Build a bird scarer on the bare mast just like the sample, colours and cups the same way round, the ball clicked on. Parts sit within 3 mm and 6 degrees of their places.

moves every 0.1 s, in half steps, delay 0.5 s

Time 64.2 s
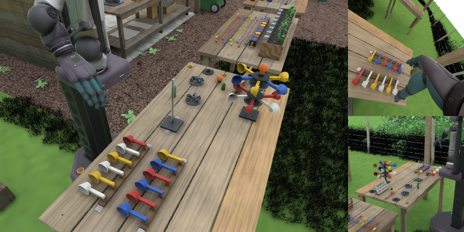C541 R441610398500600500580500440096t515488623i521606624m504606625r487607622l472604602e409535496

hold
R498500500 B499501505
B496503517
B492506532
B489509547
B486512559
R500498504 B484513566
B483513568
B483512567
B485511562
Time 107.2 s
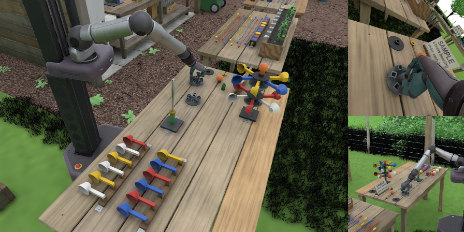C541 R543700566500600500592500539011t517527605i518562607m506544572r490540564l479539558e469593504

R481408445500536500500
R473396427500548500500m500500497r500501498l500501498
R468390410500556500500
R465392404500560500500
R463394400500564500500m500501498r499501499l500501499
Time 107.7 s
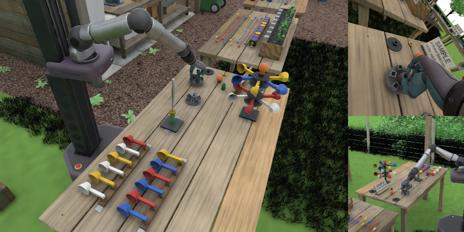C541 R543695564500600500593500537010t518528607i518563609m506544568r490540560l479539554e467590503

R463396398500566500500
R461398396500568502500
R461400392500570502500t499506496r500501499l500501499
R459402390500572502500
R457404390498574502500
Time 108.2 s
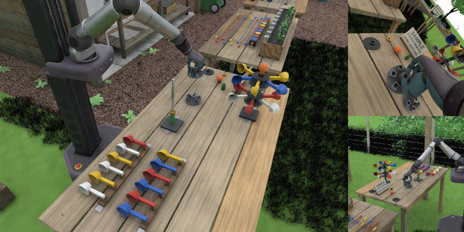C541 R537674549501600500600499502010t519528607i518563609m506544564r490540558l479540552e455571501

R455406388498574502500r500502499
R453410386500576502500
R452414384500576500500
R452420382500578500500
R450426379500578502500
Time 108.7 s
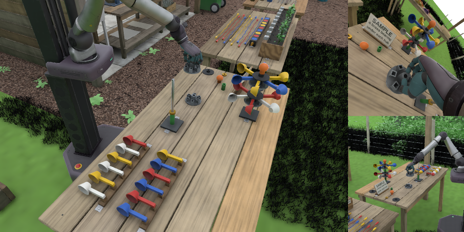C541 R530654527501600500589500455010t519528607i518563609m506545563r490542556l478542551e439555501

R448432375500578502500
R444442373500578502500
R440452371500576500500
R440470371500572500500
R442488377500564500500
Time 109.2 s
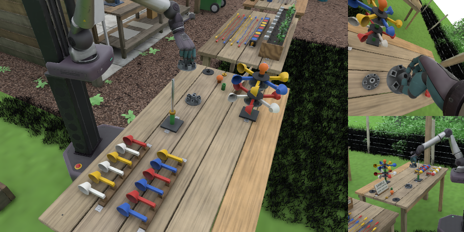C541 R521636504501600500553499415010t519528607i518563609m506545563r490543556l478542551e427547504

R453508402500552502500
R463520428500538502500
R478520461
R489512481500510500500
R494502494498504500500
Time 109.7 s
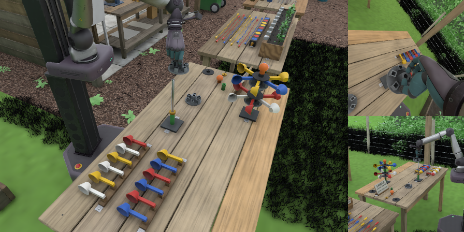C541 R509626478500600500502500400010t519528607i518563609m506545563r490543556l478542551e422545503

hold
Rt498506496
hold
hold
hold
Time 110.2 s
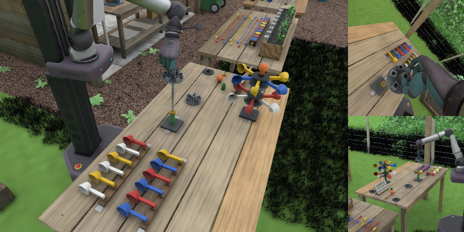C541 R504630466500600500481500402010t519528607i518563609m506545563r490543556l478542551e423547499

R498500502
hold
hold
hold
R498500500502494494500
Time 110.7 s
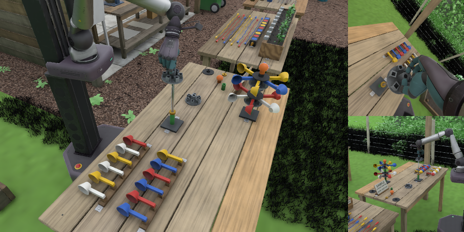C541 R504630466499600500480499402010t518528607i518563609m506545563r490543556l478542551e424547499

R498504498503490488500
R496510498503490488500
R496518500
R498538500
R498554500500498496500
R496552500497500486500
R494534500495500474500
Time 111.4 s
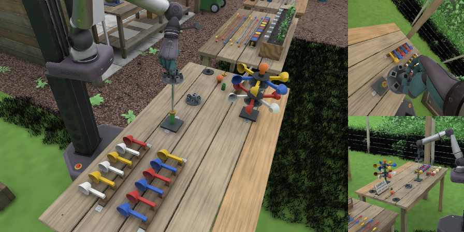C541 R504630466502600500483501402010t518528607i518563609m506545563r490543556l478542551e422546500

R492518500494500464500
R492512500494500460500
R492512500494500458500
R492514498494502458500
R492514500494502458500
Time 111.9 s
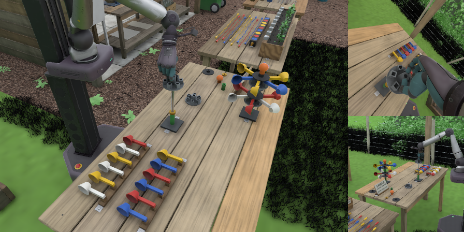C541 R504639466509600500486502401010t518528607i518563609m506545563r490543556l478542551e422547499

R494516500496500460500
R494522500497500470500
R494530500
R496548500
R496568498
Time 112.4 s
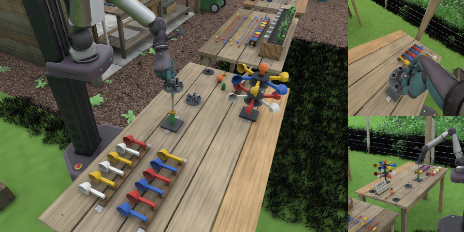C541 R504642466537593496486501401010t518528607i518563609m506545563r490543556l478542551e416543503

R496592500
R496612500
R496624500
R496624498
R496594500
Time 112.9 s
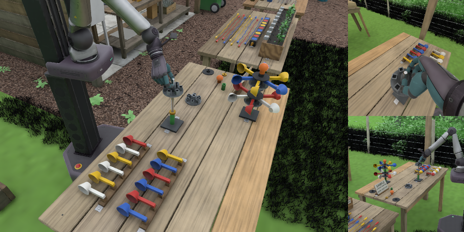C541 R505648466551586494486502401010t518528607i518563609m506545563r490543556l478542551e416543504

R496560500t499505497i502492496
R496528500t499502499i500497499
R498514498t500499500i500501500
Rt500496500i499503500
R498504498t499494501i499506500
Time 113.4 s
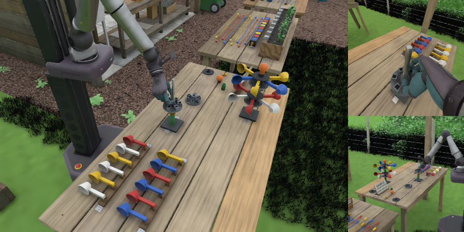C541 R505669466551586494486502401010t518528607i518563609m506545563r490543556l478542551e431552496

Rt497488501i498513499m500499505r500498504l500498504
Rt499492500i499510499m500498507l500499503
Rt499497498i499505499m500498508r500498507l501498506
Rm500500506r500499504l500500503
R492492502t500502499m500501504r500500504l500500503
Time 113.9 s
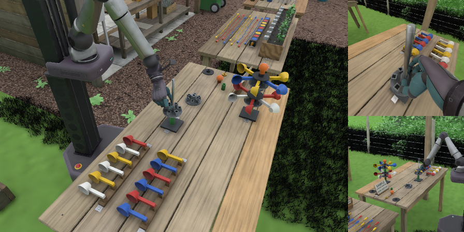C541 R504677466551586494486502401014t518526607i518565609m506545563r490543556l478542551e436557493

R480484503r500500502l500500502
R464472494500502502500r500500502
R447464475500504506500m500500501r500500502
R440462449502508510500l501500501
R439470427503510514500r500499501
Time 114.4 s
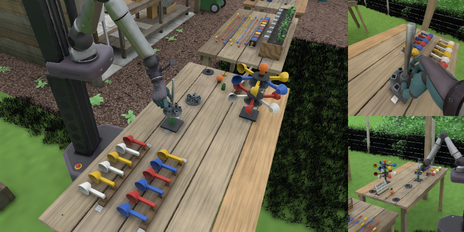C541 R504677465551586494486502401026t516518606i516575608m506543572r490541563l478540556e436557493

R450478421503512516500
R463488430503510514500l500499501
R476494451502506510500
R487498471500504506500
hold
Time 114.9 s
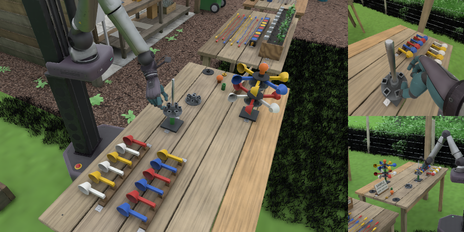C541 R496671461548588493483501401025t516519606i516575608m506544574r490541565l479540559e430552495

hold
hold
hold
hold
Rt501498504i500503506m499500504
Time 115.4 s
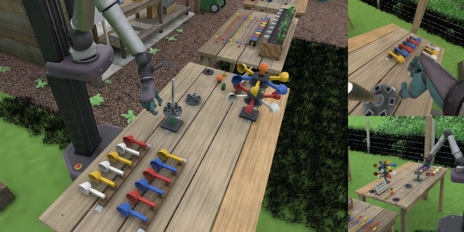C541 R490670449540591492478501403025t516519606i516575608m506544574r490540566l479539560e425550494

Rt503491513i501513515m499504522
Rt501480517i503523516m498527543
Rt498473512i505524509m500552544
Rt499479504i506513503m500556527
Rt498490499i505506500m502536507
Rt499496499i503503500m501517500
hold
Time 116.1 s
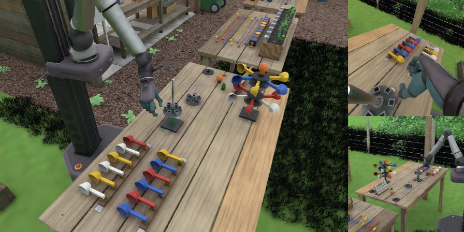C541 R490670449540591492477501403036t518514615i516584619m506544589r490540566l479539560e426550494

hold
B503498500
B512493500
B525485500
B534479500
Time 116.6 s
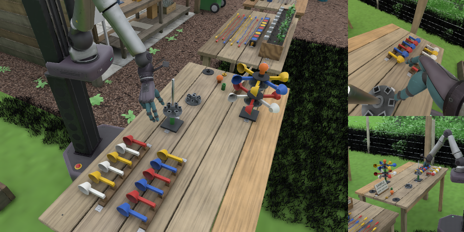C541 R490670449540591492477501403096t516489623i524605625m506605625r490540566l479539560e426550494

B533479500
B523486500
hold
hold
hold
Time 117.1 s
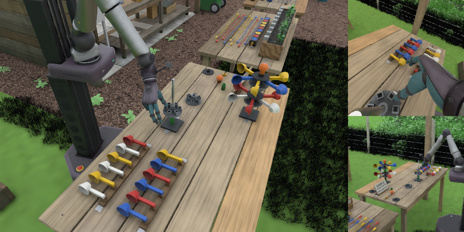C541 R495669444540591491477501403096t515488623i524606624m506606625r490540566l479539560e430550490

hold
hold
hold
hold
hold
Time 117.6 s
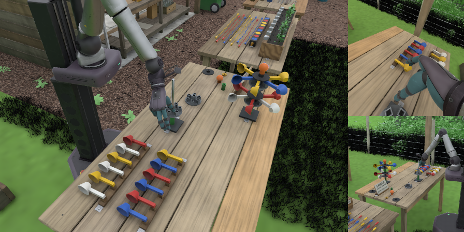C541 R502669437540591491477501403096t515488623i524606624m506606625r490540566l479539560e438550482

R497502486502504504500t500507501i500488501m500492500
R494508468502508510500t500511501i500484501m500488500
R493518440503512518500t499515501i500486501m500488500
R490526417507516524500t499512500i500488500m500488500
R489532397509518526500t500512500i500488500m500488500
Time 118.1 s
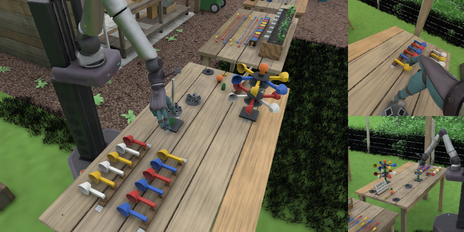C541 R502670437540591492477501403096t515488623i524606624m506606625r490540566l479539560e438550482

R485534385509518526500t500513500i500489500m500488500
R484536377507516522500t500512500i500488500m500488500
R484538375507514520500t500511500i500488500m501488500
R484538375505512516500t500509500i500494500m501488500
R484536375505512514500t500509500i500495500m500495500
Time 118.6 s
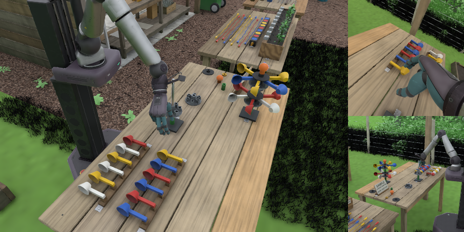C541 R501673427529595491470500405068t515505624i524586626m506590625r490540566l479539560e440554478

R484536381503510512500t500503500m500495500
R483534389504508510500t500504500
R486532413504506508500t500503499i500497499m500496499
R489528435t500501500i500499500m500499500
R494518466t500501500i500501500
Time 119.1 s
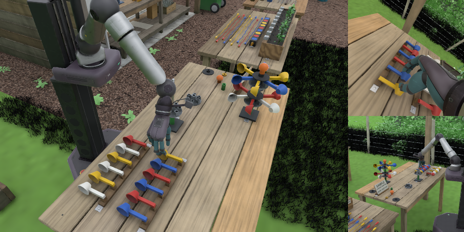C541 R497681402513599495460500408034t515521625i524570626m507571626r490540566l479539560e444567463

R497508484i500501500
R498500496498502500500
hold
hold
hold
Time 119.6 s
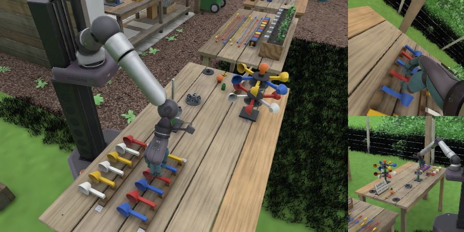C541 R495688382507600497455501410026t515526624i524566625m506567625r490540566l479539560e445581452

hold
hold
R498498504
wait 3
R500508502
R500518502
R500530500
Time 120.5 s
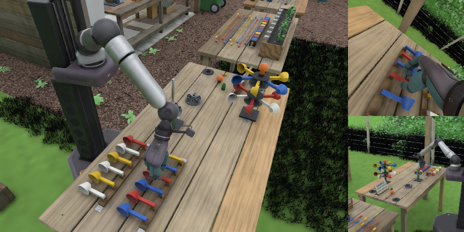C541 R494689381507600497455500411026t515527624i524567625m507568626r490540566l479539560e445583451

R500534500t500505500i500496500m500494500
R502530500
R502522502t500505500i500496500m500494500
R500512502t500505500i500496500m500494500
Rt500504500i500496500m500494500
Rt500504500i500496500
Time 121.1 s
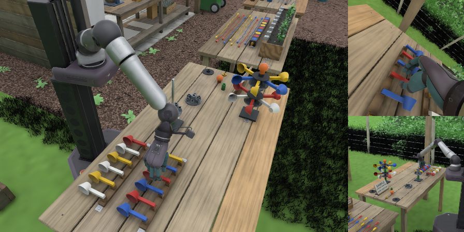C541 R494691381507600497455500411026t515527624i524567625m507568626r490540566l479539560e446585451

Rt500500499i500496500m500499499
Rt500505498i500499499m500496498
R500496502t501512496i499496498m499493497r500501498l500501498
R498486502t502520493i498494497m499490495r500500497l501500497
R498474504t502520493i498492497m499490495r500500497l501501497
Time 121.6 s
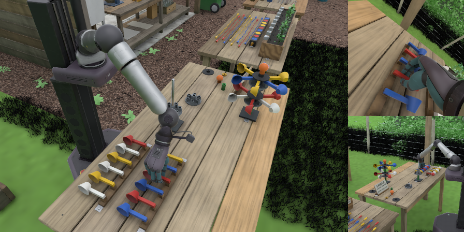C541 R495696381507600497455500411011t515534625i524561625m507559626r490540566l479539560e447588450

R496460504r500500497l501501497
R496454504r500500497
R496460502500496502500r500500497l500500498
R496470502500492502500t501518493r500500497l500500498
R496474504500486502500
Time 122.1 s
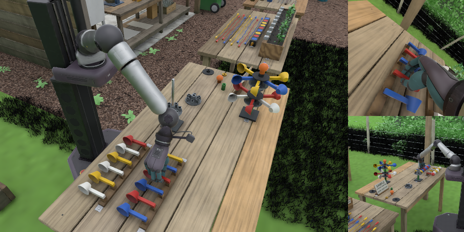C541 R495696381507600497455500411007t515535624i523558625m506557625r490540564l479539558e447588450

R498472506500480500500r500501497l500501498
R499466512500470500500
R501462520500462500500
R501458528500456500500r499501499l500501498
R502460534500452500500
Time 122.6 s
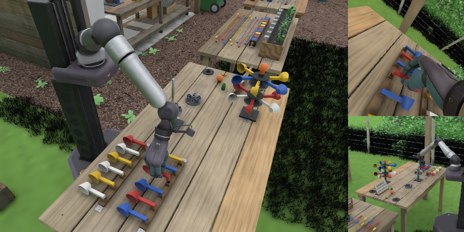C541 R494688381506600497456500410007t515536624i523558625m506557625r490540560l479540554e445583451

R504462540500452500500
R506466546500450502500r500502499
R507468554500450502500
R507472558500450500500
R507474566500450500500
